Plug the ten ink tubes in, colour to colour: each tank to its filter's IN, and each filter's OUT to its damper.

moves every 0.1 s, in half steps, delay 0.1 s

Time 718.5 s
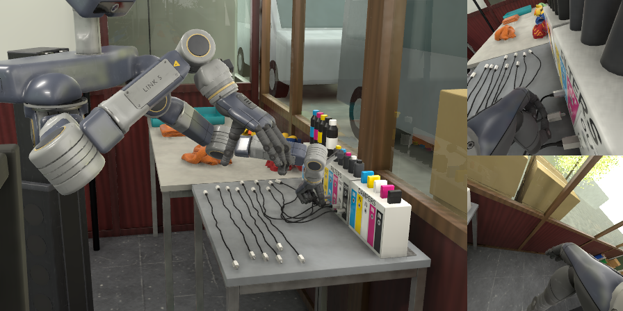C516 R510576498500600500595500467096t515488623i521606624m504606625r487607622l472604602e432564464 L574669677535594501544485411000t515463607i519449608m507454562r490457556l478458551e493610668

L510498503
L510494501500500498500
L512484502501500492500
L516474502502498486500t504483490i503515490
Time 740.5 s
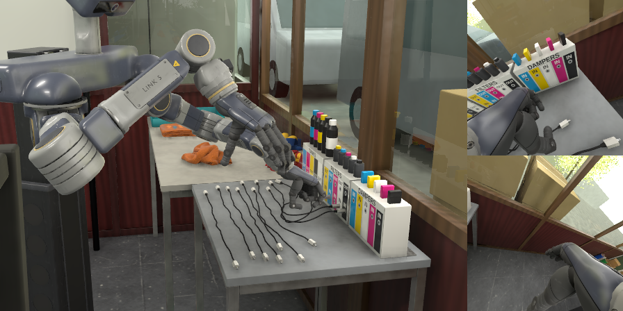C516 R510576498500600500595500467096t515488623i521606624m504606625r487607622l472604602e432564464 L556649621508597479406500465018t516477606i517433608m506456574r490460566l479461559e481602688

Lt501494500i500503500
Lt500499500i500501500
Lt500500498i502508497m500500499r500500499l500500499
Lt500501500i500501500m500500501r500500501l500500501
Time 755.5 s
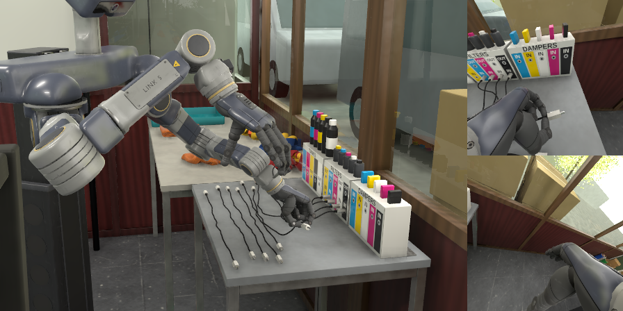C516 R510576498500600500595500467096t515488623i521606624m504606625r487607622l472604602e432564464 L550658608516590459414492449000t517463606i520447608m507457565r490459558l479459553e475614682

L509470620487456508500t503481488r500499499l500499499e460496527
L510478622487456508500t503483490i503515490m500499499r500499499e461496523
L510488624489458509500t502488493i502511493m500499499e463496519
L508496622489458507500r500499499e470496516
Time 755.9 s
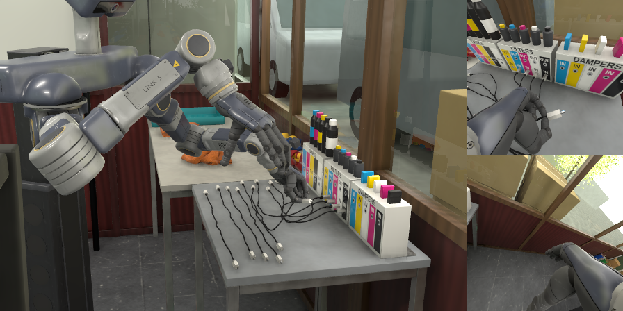C516 R510576498500600500595500467096t515488623i521606624m504606625r487607622l472604602e432564464 L553649637527586457442479421000t517462606i519448607m507455562r490458556l478458551e465613688

L510504622489458507500e476496513
L512508623489458507500m500500501e485496510
L515514621487456508500e495496505
L517524619487454508500e508494501
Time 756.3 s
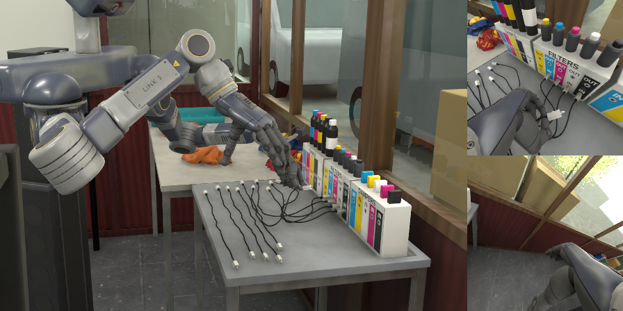C516 R510576498500600500595500467096t515488623i521606624m504606625r487607622l472604602e432564464 L557650664535584459470469410000t517463606i519448607m507454562r490457556l478458551e459613692

L522534614487450508500e523492497
L525542604485448508500t503486492i503513492e537492493
L526546578487452508500t503484490i503515490e546492488
L526544552489460507500t504481488i504517488
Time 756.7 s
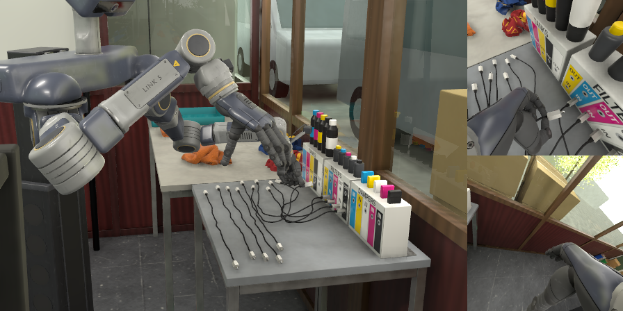C516 R510576499500600500595500467096t515488623i521606624m504606625r487607622l472604602e432564464 L561656686543583463502459409000t517463606i519448607m507454563r490457556l478458551e463611691

L522536529496476503500t504479486i505519486
L516526514500490502500t504477484i505521484
L507514507i505520484
L502506502t504481488i504517488m500500499r499499499l500499499
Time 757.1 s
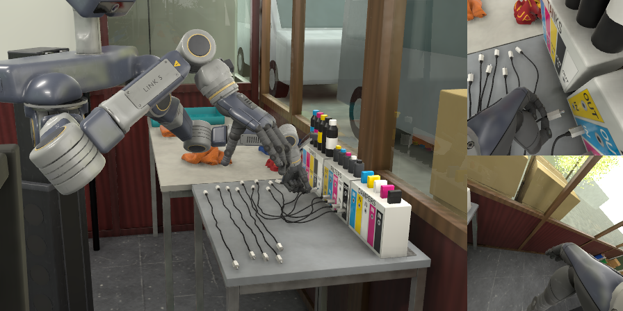C516 R510576499500600500595500467096t515488623i521606624m504606625r487607622l472604602e432564464 L567666697547582469526453416000t517462606i519448607m507454563r490457556l478458551e471610688

L498500500500500498500t503485492i503513492m500500498
L498498498t503487493i503511493m500500499
Ll500501500
Lr500500501
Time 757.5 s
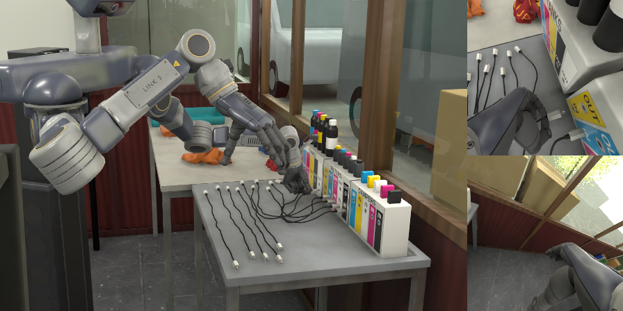C516 R510576499500600500595500467096t515488623i521606624m504606625r487607622l472604602e432564464 L568667697548582469526453416000t516463606i519448608m507454561r490457555l478457550e472610688

L500500500500500502500
L510504503496502516500
L519506507494502528500
L522502505495500520500t503485492i503513492m500500501l501500501
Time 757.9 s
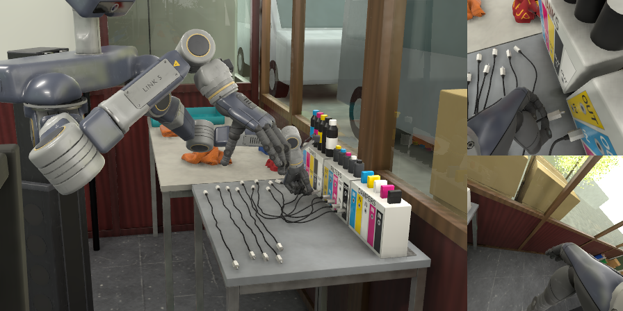C516 R510576499500600500595500467096t515488623i521606624m504606625r487607622l472604602e432564464 L569667698543584468528453416000t516463606i519448608m507454562r490457556l477458550e475609687

L514498500t503486493i503512493
L510496501i503512492
L508496501
L512492502501498494500t503486492
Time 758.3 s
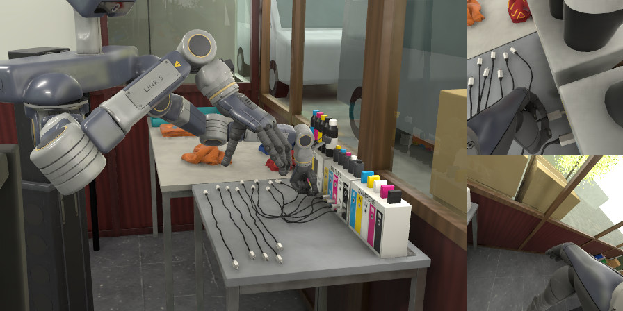C516 R510576499500600500595500467096t515488623i521606624m504606625r487607622l472604602e432564464 L573668698536587466532454417000t516463607i519448608m507454562r490457556l478458551e485604683

L516488500502494488500t503484490i503515490
L514490500t504481488i504517488
Lt505479486i504519485
Lt505477484i505521483
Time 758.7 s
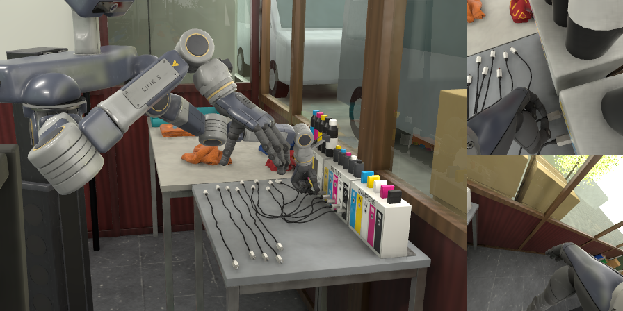C516 R510576499500600500595500467096t515488623i521606624m504606625r487607622l472604602e432564464 L574667699540586467533453418000t515462607i519448608m507454562r490457556l478458551e485604683

Lt506475482i506523481
Lt506474481i506524480
L510492501502502496500
L512492502503500494500
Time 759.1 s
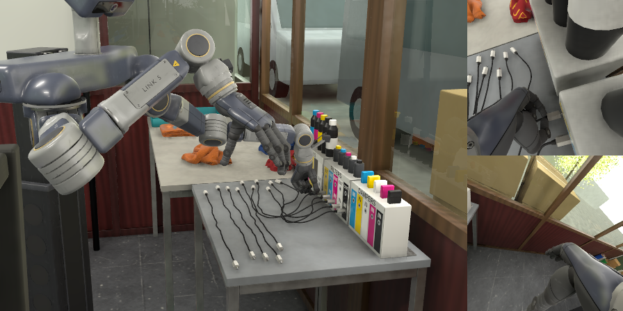C516 R510576499500600500595500467096t515488623i521606624m504606625r487607622l472604602e432564464 L574667699540586467533453418000t515462607i519447608m507454562r490457556l478458551e485604683

L514492500501498492500
L518492498501498490500
L523490497502498488500
L527490497504498488500
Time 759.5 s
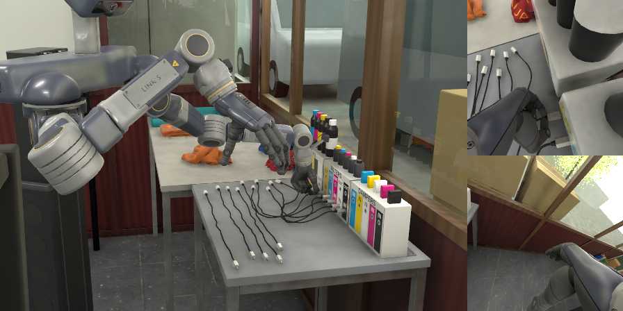C516 R510576498500600500595500467096t515488623i521606624m504606625r487607622l472604602e432564464 L574667699543585469533453418000t514461607i519447608m507454562r490457556l478458551e484605683

L529488498503500490500
L531486498
L529488498
L533488498
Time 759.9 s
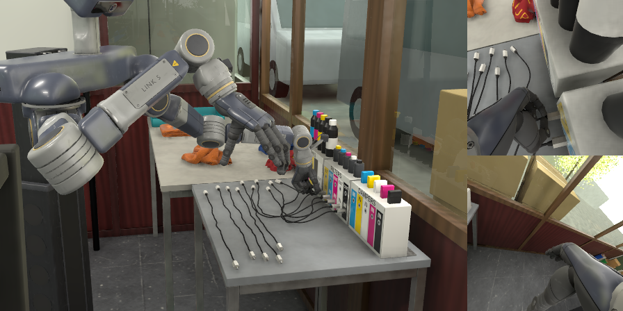C516 R510576498500600500595500467096t515488623i521606624m504606625r487607622l472604602e432564464 L576667699546584471533453418000t514461607i519446609m507454562r490457556l478458551e483605683

hold
hold
hold
L512490500e495494507
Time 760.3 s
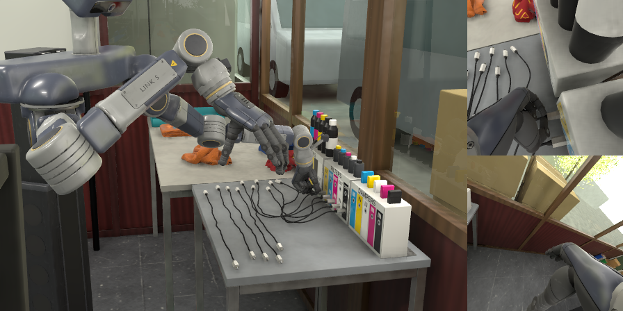C516 R509576498500600500595500467096t515488623i521606624m504606625r487607622l472604602e432564464 L576667699546584471534453419000t514460606i519446608m507454562r490457556l478458551e484605682

L498492500e480502516
L496492499t506483487i505519485m500501503r500501502l500501501
L496492498t504497495i501504495m499501506r500501503l501501503
Lt503507500i499493499m500503507r500502508l501502507
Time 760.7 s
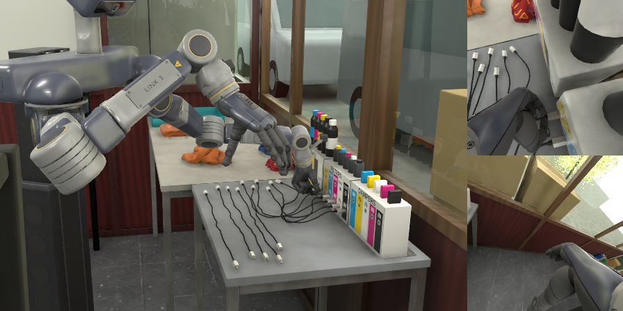C516 R511576499499600500594500467096t515488623i521606624m504606625r487607622l472604602e432564464 L576667699547583471532453418000t515460607i519446609m507455564r490457557l478459551e481606685

Lt503509501i499491499m500501508r500502507l501501505
Lt502509502i499491500m500500505
Lt502507501i500496501m500499504r500501503l500500502
Lt500501499
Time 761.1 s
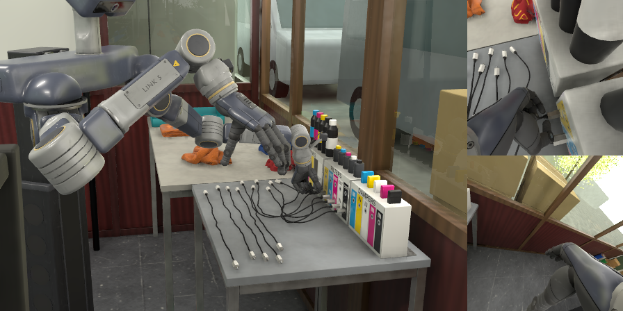C516 R510576498500600500595500467096t515488623i521606624m504606625r487607622l472604602e432564464 L575666699548583470531452418008t518469607i518436607m507457572r490460564l479460557e481606685

Li500501500
Ll501500501
L494496499
L484486498t500499500
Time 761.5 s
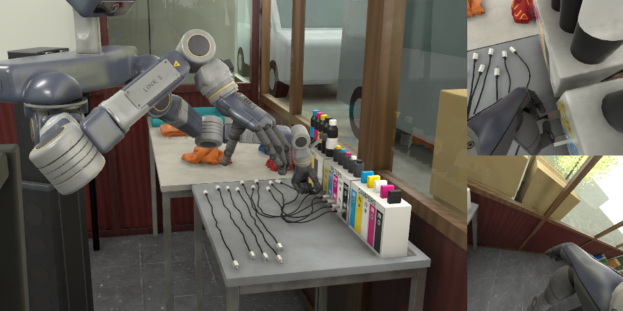C516 R510576499500600500595500467096t515488623i521606624m504606625r487607622l472604602e432564464 L575666699548583470531452418008t518469606i518437608m507456574r490460566l479461559e481606685

L472472494500502500500
L462460483504514499500
L456450468509530495500
L450442447513544494500e438508528
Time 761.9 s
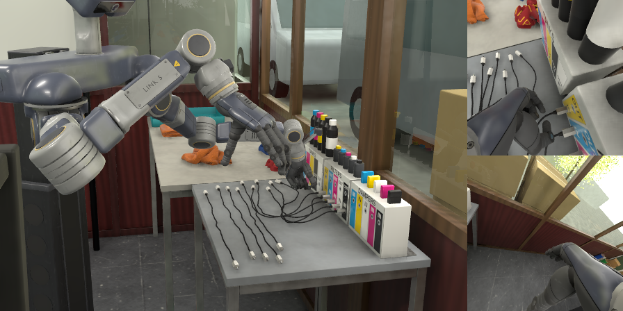C516 R510576499500600500595500467096t515488623i521606624m504606625r487607622l472604602e432564464 L569660696546583469525454415007t518469606i518437608m507456574r490460566l479460559e475607688

L447436429515554494500e438504526
L447436414517558494500e447500521
L448440406517556494500e459496517
L450442401515554494500e472492515
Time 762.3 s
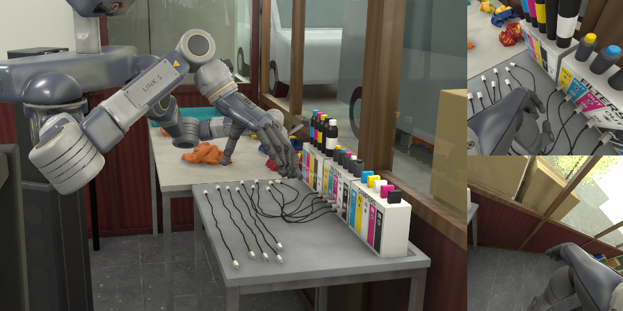C516 R510576499500600500595500467096t515488623i521606624m504606625r487607622l472604602e432564464 L557647680537585463487465407007t518469606i518437608m507456574r490460566l479460559e461609694

L453444399515552494500e485490510
L453448397515550496500e497486510
L455450395513550496500e509480509
L458454392513552494500e519478507
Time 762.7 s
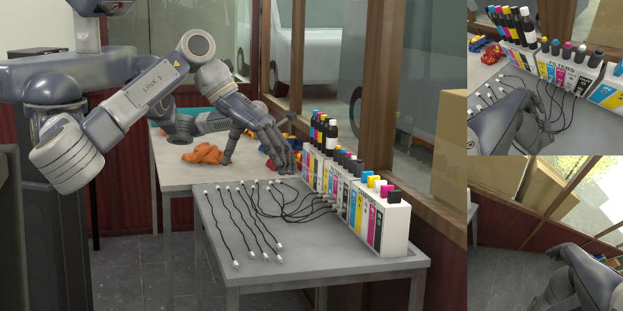C516 R510576498500600500595500467096t515488623i521606624m504606625r487607622l472604602e432564464 L547635658526588461452477416007t518469606i518437608m507456574r490460566l479460559e457607697

L460456390515554494500e532476504
L462462392517558494500e540474501
L463466394517560494500e547472498
L468476405517560494500e545472498
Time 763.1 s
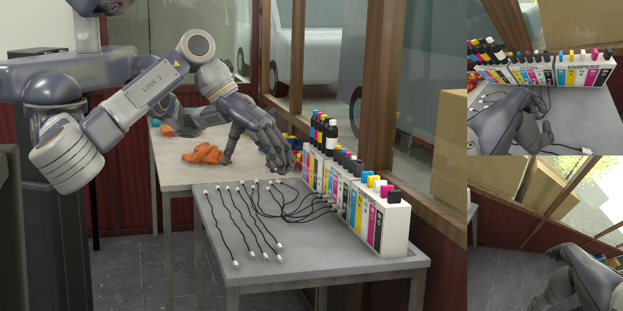C516 R510576498500600500595500467096t515488623i521606624m504606625r487607622l472604602e432564464 L538626635514592464420489441007t518469606i518437608m507456574r490460566l479460559e463601698

L474484418517558492500e541474495
L481494441515552494500e527480497
L489502462511542495500e512486502
L496508481506530497500
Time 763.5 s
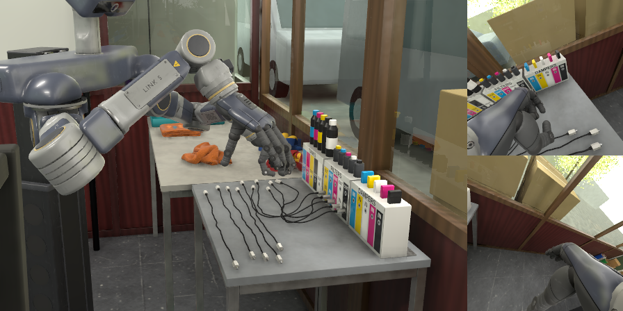C516 R510576498500600500595500467096t515488623i521606624m504606625r487607622l472604602e432564464 L533624619505596472403498477007t518469606i518437608m507456574r490460566l479460559e471596697

L499510492504520497500
L500506498
L498504500500502500500
L498502500
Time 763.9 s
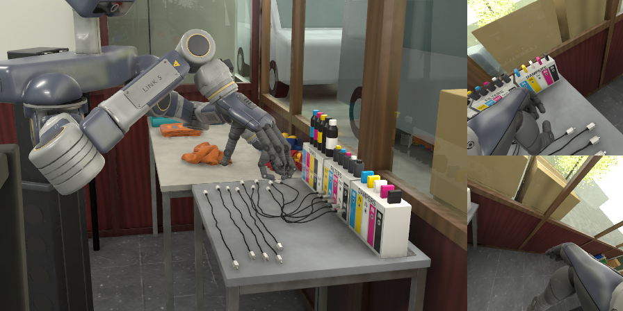C516 R510576498500600500595500467096t515488623i521606624m504606625r487607622l472604602e432564464 L533626617503597474401501490007t518469606i518437608m507456574r490460566l479460559e471595697

hold
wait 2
Ri499500500m500493500r500499500
Ri497500500m500467494r500480501l501492504
Ri495500500m501444473r501448487l503463506
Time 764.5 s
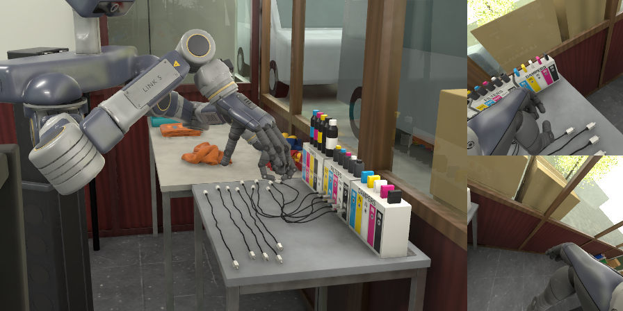C516 R510576498500600500595500467096t515488623i521606624m504605625r487606622l472604602e432564464 L533626617503597474401500490007t518469606i518437608m507456574r490460566l479460559e471595697

Ri495500500m502449457r502437457l507439486
Rm501472460r502458447l506446460
Rm501492478r502485460l505473455
Rm501498493r501499487l501496473
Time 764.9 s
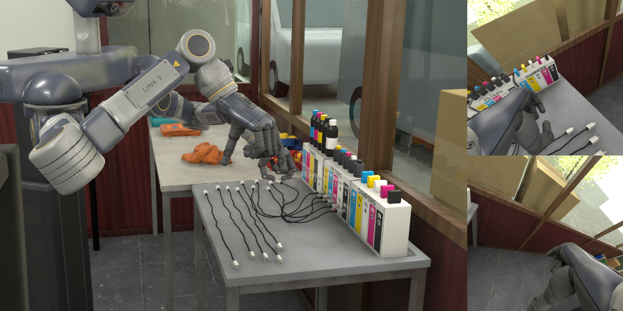C516 R510576498500600500595500467072t515488623i516605624m505545585r489541584l478543590e432564464 L533626617503597474401500490007t518469606i518437608m507456574r490460566l479460559e471595697

Rm500499495r500500498l500500491
Rr500500498
Rr500500498l500500498
Rr500500498
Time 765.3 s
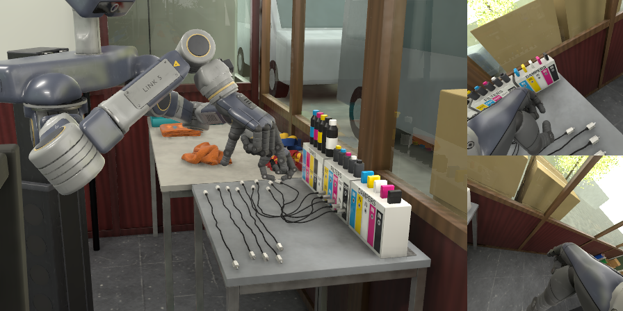C516 R510576498500600500595500467072t515488623i515605624m506543575r490540568l479538563e432564464 L533626617503597474401500490007t518469606i518437608m507456574r490460566l479460559e471595697

Rr500500498l500500498 B500500501
Rl500500498 B501502505
B502505513
B502508521
B503511528
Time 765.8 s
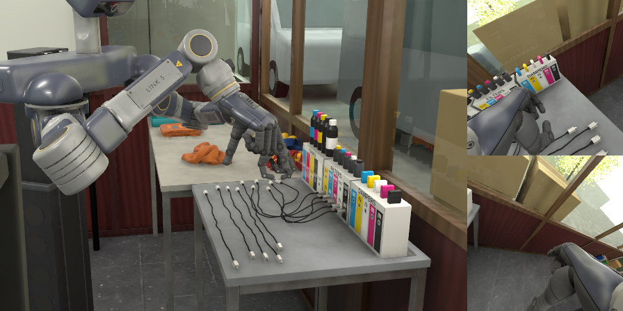C516 R512576500500600500595500469072t515488623i515605624m506543575r490540566l478539560e435564465 L533626620503597475401500488007t518469606i518437608m507456574r490460566l479460559e470595699

B504514534
B505517541
B505519548
B506522554
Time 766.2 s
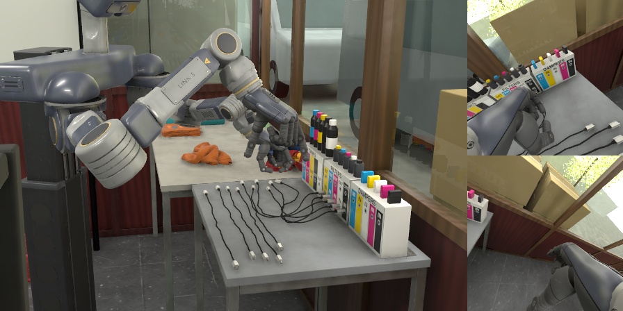C516 R524576517500600500598500479072t515488623i515605624m506543575r490540566l478539560e451564474 L532626638506597475402500478007t518469606i518437608m507456574r490460566l479460559e462595710

B506524559
B507526564
B507527569
B508529573
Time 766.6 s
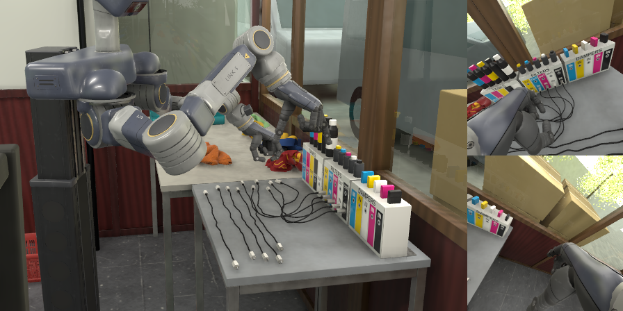C516 R541576549500600500600500497072t515488623i515605624m506543575r490540566l478539560e476564493 L528626669510597476408500461007t518469606i518437608m507456574r490460566l479460559e445595728

B508531577
B508532579
B507532581
B508533582
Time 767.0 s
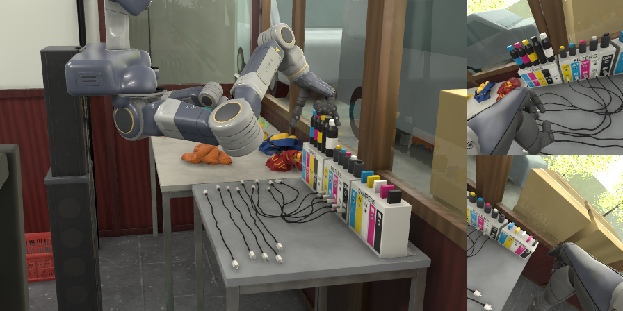C516 R554576594500600500598500520072t515488623i515605624m506543575r490540566l478539560e504564524 L513626707515597479419500441007t518469606i518437608m507456574r490460566l479460559e419595745

B508533583
B508533583
B508533582
B508533580
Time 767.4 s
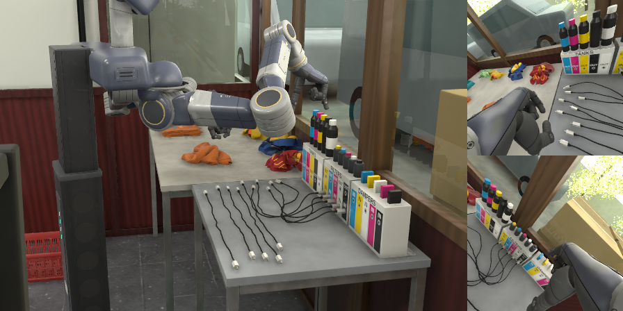C516 R556576638500600500591500541072t515488623i515605624m506543575r490540566l478539560e525564564 L492626740520597483434500425007t518469606i518437608m507456574r490460566l479460559e387595757

B508532578
B507530576
B507528573
B507527569
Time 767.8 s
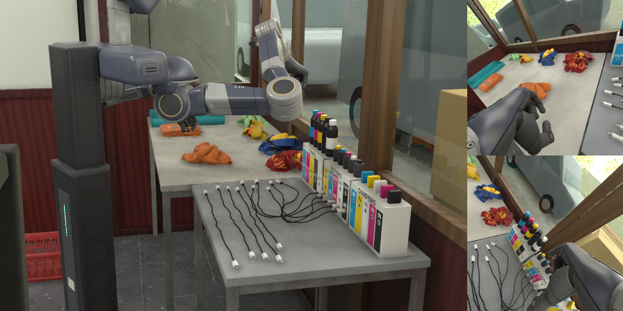C516 R548576686500600500579500562072t515488623i515605624m506543575r490540566l478539560e535564607 L460626769523597488455500411007t518469606i518437608m507456574r490460566l479460559e355595760

B507526564
B506524558
B506521553
B505518547
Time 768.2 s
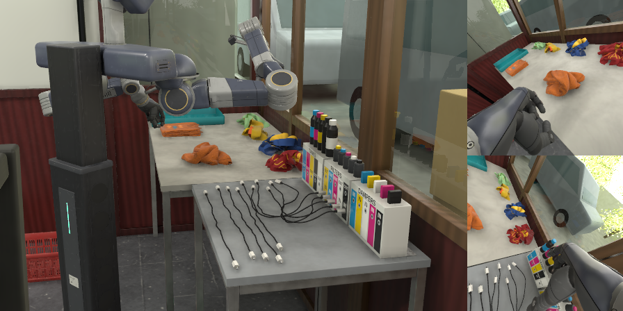C516 R529576728500600499563500578072t515488623i515605624m506543575r490540566l478539560e535564642 L425626789525597494476500403007t518469606i518437608m507456574r490460566l479460559e329595757

B505516541
B504514534
B503511527
B502507519
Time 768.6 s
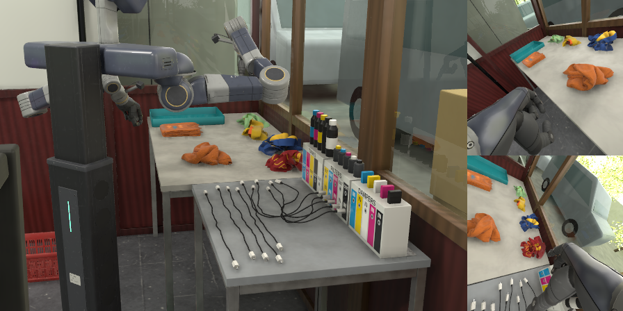C516 R515576749500600500552500585072t515488623i515605624m506543575r490540566l478539560e532564665 L404626796526597497489500401007t518469606i518437608m507456574r490460566l479460559e312595753

B502504512
hold
hold
hold
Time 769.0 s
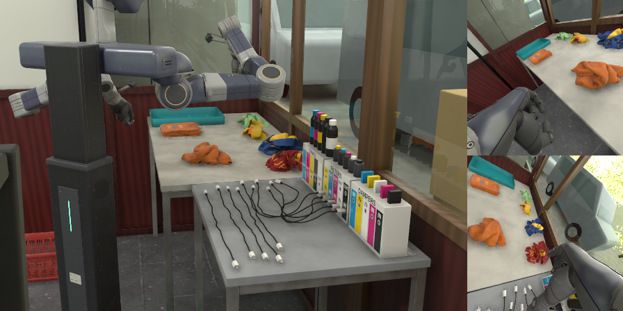C516 R509576755500600500548500587072t515488623i515605624m506543575r490540566l478539560e530564672 L397626798526597498493500400007t518469606i518437608m507456574r490460566l479460559e307595751

hold
hold
hold
hold
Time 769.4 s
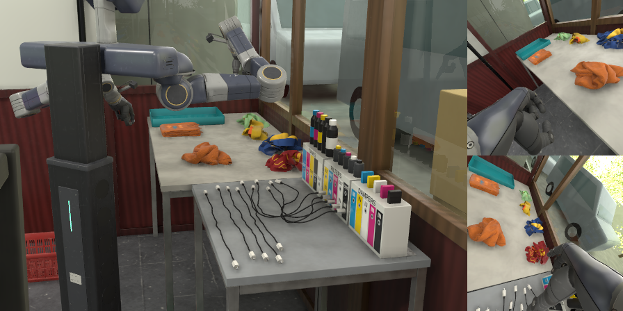C516 R510576755500600500549500587072t515488623i515605624m506543575r490540566l478539560e530564672 L397626798526597498493500400007t518469606i518437608m507456574r490460566l479460559e307595751

hold
hold
hold
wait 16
R509514495503506504500t500505502i500489502
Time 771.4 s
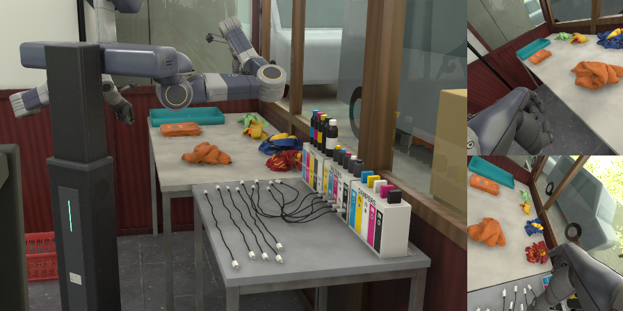C516 R510576755500600500549500587072t515488623i515605624m506543575r490540566l478539560e530564672 L397626798526597498493500400007t518469606i518437608m507456574r490460566l479460559e307595751

R521534491509512509500t500512501i500483498
R538558487509514511500i500484497
R548578486509514509500t500511499i500488488
R550586484509512509500t500510494i501488484e495576447
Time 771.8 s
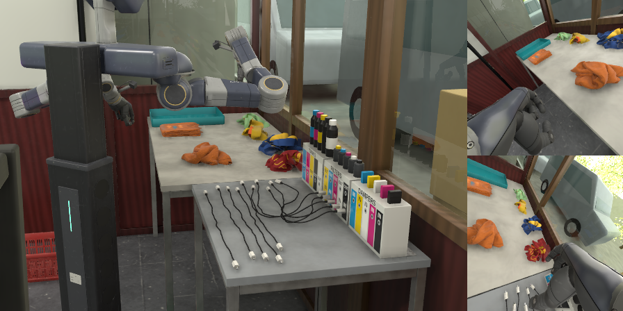C516 R516586754494600505556499583051t515499624i515587622m506543575r490540566l478539560e531572667 L397626798526597498493500400007t518469606i518437608m507456574r490460566l479460559e307595751

R550588484507510507500t500512487i501489487e491568444
R550588484505508507500t500512484i501490494
R548588486505508507500t501511487i501490499
R548586486507508505500t501512493i501488500
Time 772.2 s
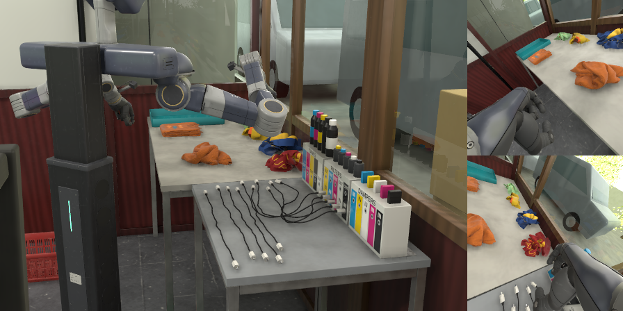C516 R527605751488599511562499579029t516514610i516573608m506543575r490540566l478539560e529588655 L397626798526597498493500400007t518469606i518437608m507456574r490460566l479460559e307595751

R548588486507510505500t501510498i500495500e473558462
R548588486505510505500t501510500i501495500e472550468
R546588486505508505500t501507500e471548476
R544590488505508507500t501506500
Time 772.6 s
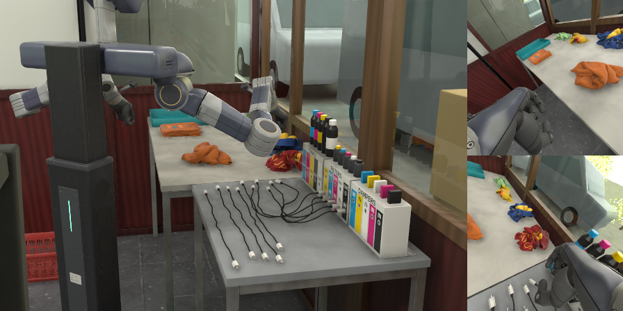C516 R538625748485598516567498574012t517527607i518565608m506543575r490540566l478539560e523601647 L397626798526597498493500400007t518469606i518437608m507456574r490460566l479460559e307595751

R544590488505508507500t500501498i501493497m500500499r500501499l500500499
R544590488505508505500t500498500i500499500r500501500l501500500
R542592487507510505500t500501499i500496499e471538492
R538592489507510507500t501511496i501491496m500500498r500500498l500501498e472534496
